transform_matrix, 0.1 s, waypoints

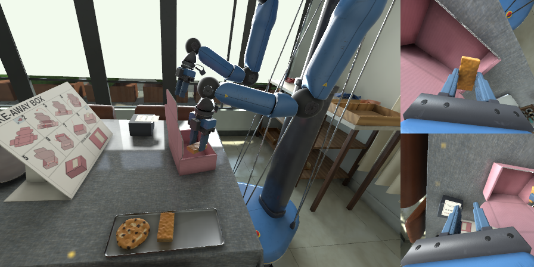R 451 -234 218, 29 11 -95, -37 93 0, 30. L 441 70 108, 11 -2 -99, -50 86 -7, 40. Base. Camera 626 643 489, -28 -83 -48, -96 28 7
right matrix: -0.884 -0.368 0.289 0.451 -0.350 0.930 0.115 -0.234 -0.311 0.000 -0.950 0.218; gripper: 0.030
left matrix: -0.857 -0.503 0.108 0.441 -0.508 0.861 -0.020 0.070 -0.083 -0.072 -0.994 0.108; gripper: 0.040
base: 0.000 0.000 0.000

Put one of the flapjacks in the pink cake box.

right matrix: -0.889 -0.354 0.290 0.451 -0.336 0.935 0.110 -0.233 -0.311 0.001 -0.951 0.217
left matrix: -0.974 -0.222 0.046 0.448 -0.223 0.975 -0.022 -0.015 -0.040 -0.031 -0.999 0.109; gripper: 0.037
base: 0.000 -0.001 0.000
